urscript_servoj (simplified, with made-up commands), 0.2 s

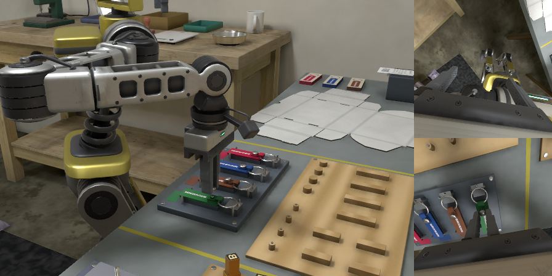R joints 87 134 -84 138 -86 90 -134, 147 -451 53, 0 0 -100, -68 -74 0, 14. L joints 14 130 43 127 -22 100 -124, 180 214 303, 0 0 -100, 0 -100 0, 110. Torso joints 422. Base. Camera -52 -1162 457, 24 89 -39, 96 -26 0
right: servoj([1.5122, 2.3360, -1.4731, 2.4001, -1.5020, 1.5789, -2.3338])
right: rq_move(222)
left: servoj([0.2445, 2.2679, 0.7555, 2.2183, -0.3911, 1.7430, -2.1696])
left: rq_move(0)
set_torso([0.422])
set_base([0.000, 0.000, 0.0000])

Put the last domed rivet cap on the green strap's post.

right: servoj([1.5061, 2.3371, -1.5096, 2.4024, -1.5295, 1.5471, -2.3341])
right: rq_move(234)
